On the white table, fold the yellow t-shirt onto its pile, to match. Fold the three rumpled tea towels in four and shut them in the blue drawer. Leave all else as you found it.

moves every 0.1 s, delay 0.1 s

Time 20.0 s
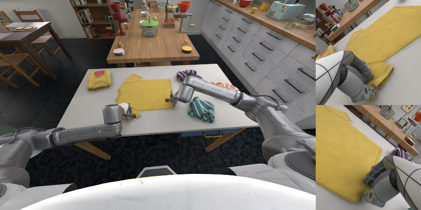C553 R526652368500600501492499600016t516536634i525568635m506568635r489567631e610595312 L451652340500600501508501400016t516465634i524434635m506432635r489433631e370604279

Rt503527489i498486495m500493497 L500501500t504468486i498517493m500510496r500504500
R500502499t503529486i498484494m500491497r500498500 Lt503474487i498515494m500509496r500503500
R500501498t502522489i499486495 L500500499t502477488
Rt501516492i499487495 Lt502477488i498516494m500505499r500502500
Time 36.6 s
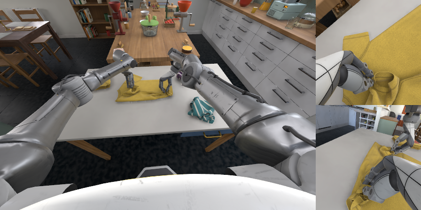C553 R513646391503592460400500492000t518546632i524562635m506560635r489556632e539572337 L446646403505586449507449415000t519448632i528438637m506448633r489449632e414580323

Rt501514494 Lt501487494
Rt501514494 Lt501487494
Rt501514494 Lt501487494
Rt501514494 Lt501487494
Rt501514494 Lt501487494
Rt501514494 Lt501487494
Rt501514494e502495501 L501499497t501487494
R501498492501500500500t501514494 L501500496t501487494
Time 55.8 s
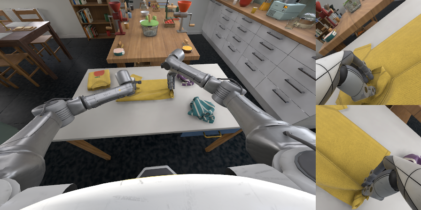C553 R522644396504583444493556582000t517543635i525555636m507555636r489551632e573589331 L451651398500600500509500400016t516466634i525433635m506433635r488433632e393595306

R500510503495500499500t503524490 Lt500500499
R500506501497500500500t503524490
Rt503524491
Rt503524491
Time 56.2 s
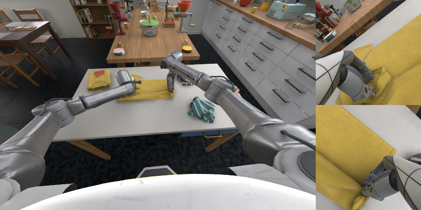C553 R522648398505578438494562578000t517543635i525555636m507554636r489551632e568588332 L451651398500600500509500400016t516466634i525433635m506433636r488433632e393595306

Rt503524491 Lm501500500
Rt503524490 Lt500498500i500503499m500502499r500503500
Rt502520492i497488495m499493496r500502500 Lt500492498i500505498m500504498r500506500
R500500500t501508496i499498498m499501498r500508500 Lt501488497i499508498m499505498
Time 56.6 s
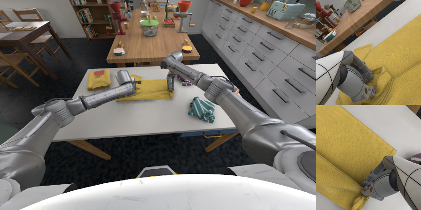C553 R522648398505579439494562578000t517543635i525555636m507555636r489551632e568589332 L451651398500600500509500400015t516466633i525434635m507434636r488434632e393596306

Rt499496499i500511501m499510500r500513500 Lt500490497
R500499500t499492499i500512500m499512499r500510500 Lt500495499i500503500r500502500
R500499500t498490500i500511499m500511499r500509500 L500499499t499501500i500499500m500501500r500502500
Rt499493500i500504499m500505499 Lt499504502i500498501m500500501r500503500
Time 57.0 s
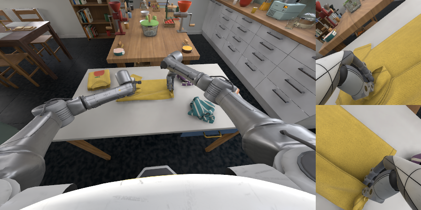C553 R522649398505579439494562579010t517538634i525565636m506565635r489563632e567588332 L451651398500600500509500400000t518455631i524441634m506438634r488439632e393596306

R500499500501500499500t500498500m500501500 Lt498505502i500498501
R501500500 Lt499505502i501498501
Ri500499500 Lr500502499
hold
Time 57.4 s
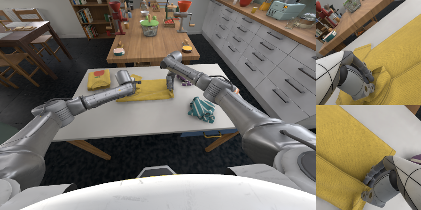C553 R522649399505579439494561579017t516534634i525567635m506567635r489567632e567588333 L451651398500600500509500400005t517460633i525439635m506439635r488441632e393596306

R500499499 Lt499502501
hold
Rt500499500i500502500m500502500r500501500
R500495502502500500500t499495500i500505500m500506501r500505500 L500495500500499501500t499503501i500498501m500498501r500499500
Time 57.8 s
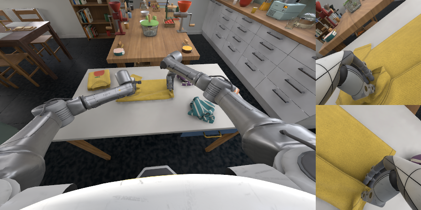C553 R522649399505579439494561579016t516534634i525567635m506567635r489567632e566588333 L451651398500600500509500400006t517461634i525438635m506439634r488442631e393596306

R500490507505500501500t499496500i500504500r500504500 L500488502500498501500i500497501m500497501r500496500
R499484511509500502500t499496500i500503500r500504500 L499481504500497500500t499504500i500495500m500495500r500491500
R499481513512500502500t499495500i500505500m500504500r500505500e510494501 L498477507500496500500t499506500i500492500m500492500r500487500
R499481512514500501500t499495500i500506500m500505499r500506500 L498477510500496500500t499509500i500490500m500490500r500487500
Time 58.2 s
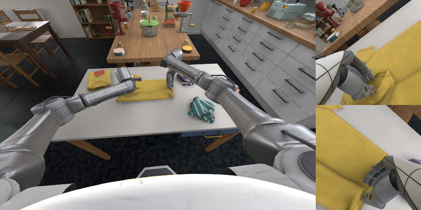C553 R521645403504585447493553584026t515530634i525571635m506572636r489572632e568587333 L451646400500600500512500401014t516465634i525435635m506435635r488436631e393594307

R499483511515500501500 L498480513500496500500t499509500i500490501m500490501r500489500
R499485509515500502500m500502500 L497483515500495500500i500494500e510487512
R499486507516500502500t500499500 L496485516500495501500
R500486505516500501500 L496485518500495501500
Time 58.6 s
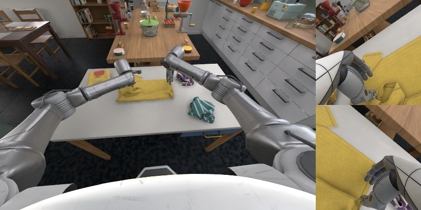C553 R521638410502595470492530595035t514525634i525577635m506577635r489578632e578588331 L449637407500600499520500402034t514474634i525424635m506424636r488423631e396587313

R499488504515500501500 L496487520500495500500t500501500
R499490503514500502500 L496490521501496500500
R499493500514500502500 L496493520501496500500
R499495499511500501500 L496496517
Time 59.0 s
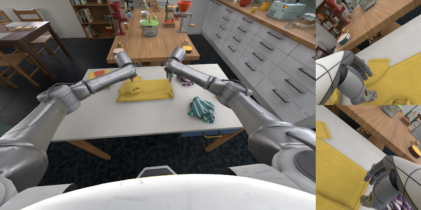C553 R520633412500600492492508599036t514525634i525577635m506577635r489578632e584591327 L447634416500600499526499404035t514475634i525423635m506424636r488423631e403584317

R500497498508500501500 L498497513501498500500
R499498498505500500500 L498498508501498500500
hold
hold
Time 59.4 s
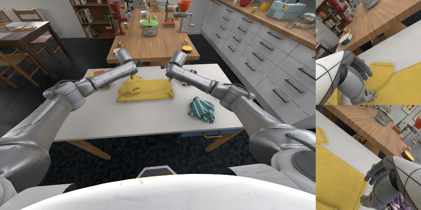C553 R520633412500600500492500600036t514525634i525577635m506577635r489578632e586594325 L447633420500600499529499404035t514475634i525423635m506424636r488423631e406583319

hold
R500499499
hold
B503500500
B512500500
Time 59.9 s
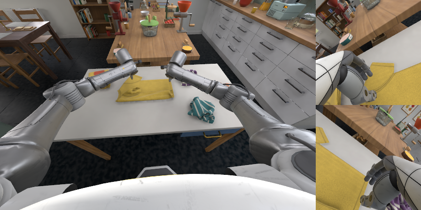C553 R520633412500600499492501600036t514525634i525577635m506577635r489578632e586594325 L447633420500600500529500404035t514475634i525423635m506424636r488423631e406583319

B523500500
B532499500
B538499499
L500499500 B540499499
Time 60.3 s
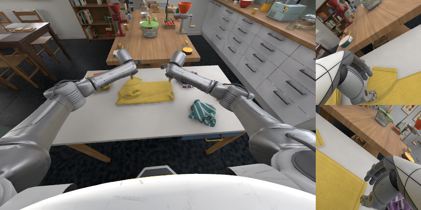C553 R520633413500600499492501600036t514525634i525577635m506577635r489578632e585594328 L447633421500600500529500404035t514475634i525423635m506424636r488423631e406583322

B538500499
B532500500
B522500500
B511499500
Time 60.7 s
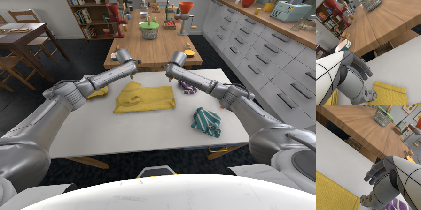C553 R520633412500600499492501600036t514525634i525577635m506577635r489578632e586593325 L446633420500600500529500404035t514475634i525423635m506424636r488423631e406583319

hold
hold
hold
hold
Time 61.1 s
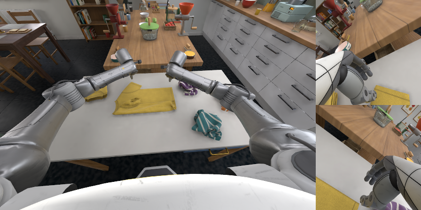C553 R520632412500600500492500600036t514525634i525577635m506577635r489578632e586594326 L446632420500600500529500404035t514475634i525423635m506424636r488423631e405583319

R500504497t500499500i500501500m500501500r500501500 L498504499
R501507491 L496507496500499500500t500501500i500499500m500499500r500499500
R501510487 L495510494
R501513486t500499500 L495513494500498500500
